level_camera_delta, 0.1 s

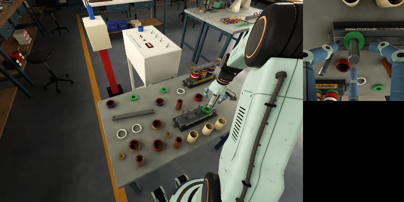R 349 555 473, 0 100 0, -99 0 10, 66, tips 0 -41 146, 36 21 146, -36 20 146. Base. Camera 679, 0 76 65, 100 0 0

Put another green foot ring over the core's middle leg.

R499456500500500500501t500500500i501500500m500500500
